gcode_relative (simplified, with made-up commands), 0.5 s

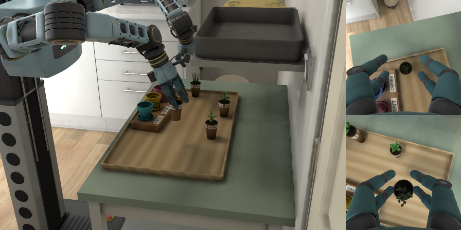R 518 -74 169, 42 10 -90, 26 -97 1, 26, tips 19 -22 130, 19 20 129, -19 27 131, -19 -27 131. L 495 316 154, 12 52 -85, 97 -24 -1, 59, tips 19 38 131, 19 -37 131, -19 -37 131, -19 37 131. Base. Camera 768 -1251 712, -20 87 -45, 98 22 -2

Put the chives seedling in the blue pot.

T1 G91 G1 X-64.3 Y96.3 Z15.7 A0.0 B0.0 C0.0 S25.7
T2 G91 G1 X2.1 Y4.0 Z-9.8 A-0.4 B-0.1 C-0.2 S59.6
